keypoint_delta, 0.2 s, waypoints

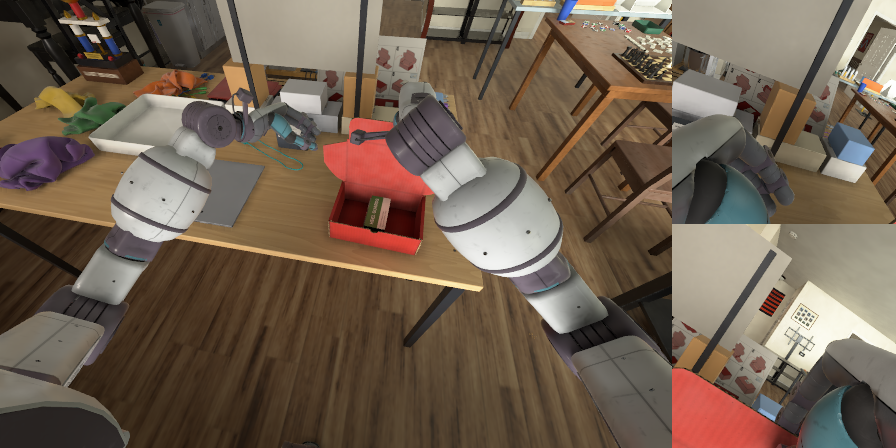R 160 343 537, 14 84 52, 22 -54 81, 0, tips 21 47 152, 29 66 154, 6 67 155. L -64 412 602, 82 58 -1, 0 -1 -100, 34, tips 22 -31 153, 30 -86 155, 6 -85 154. Base. Camera 631, 0 79 61, 100 0 0

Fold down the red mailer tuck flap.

R490539457515458555514442552t501510497i500492497m500495498 L500501502500500504500500495t500500500i500500500m500500500 B501500500
